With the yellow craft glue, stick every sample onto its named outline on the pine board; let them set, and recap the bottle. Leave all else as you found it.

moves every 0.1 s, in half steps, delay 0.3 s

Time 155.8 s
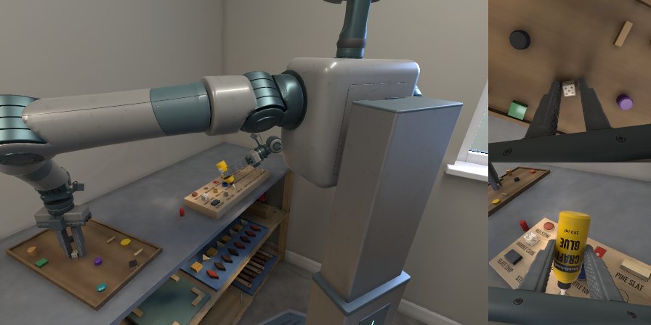C524 R479624502415549482495527596042e622589520 L368648398500600500600500509028e407528344

hold
hold
L504496497500500500495
hold
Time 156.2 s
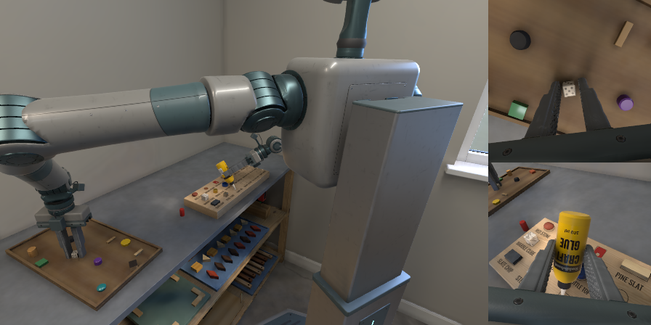C524 R479624502415549482495527596042e622589520 L368649399500600500600500509028e407528344

R500484500e493490509 L502480500500500500495
R492456503e487480516 L502452500
R490432524e483462529 L511422506502502500500
R493422554e489442542 L527400518
R505438588e502428548 L551406536500506500500
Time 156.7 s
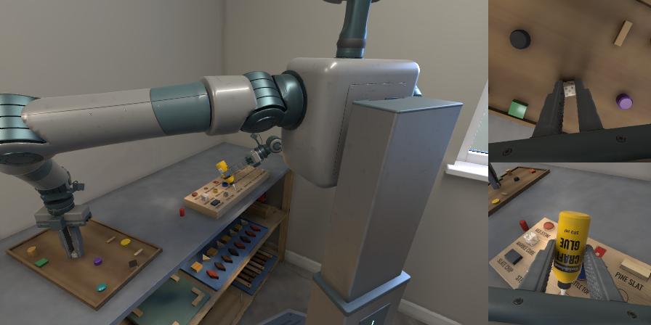C524 R479623502415549482496527596042e622589520 L368647398500600500600500509017e407527344

R518462617e512426547 L577432560500512500500
R524482628500500502500 L598462577500516498500
R526492628 L608484585500516498500
R522494608 L612496589500516498500
